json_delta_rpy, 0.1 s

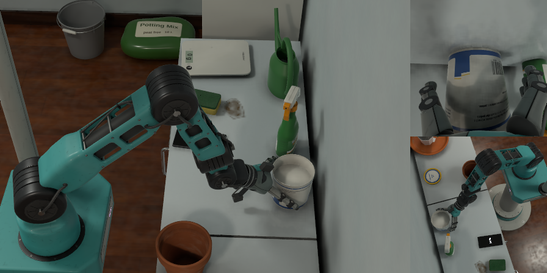R 598 190 48, 76 30 -58, -37 93 0, 106, tips 0 -77 113, 19 76 114, 0 76 114, -19 76 114. Camera 440 -962 1449, -3 68 -73, 100 4 0

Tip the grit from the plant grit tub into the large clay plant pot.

{"arm": {"position": {"x": 2.1, "y": 0.9, "z": -2.1}}}
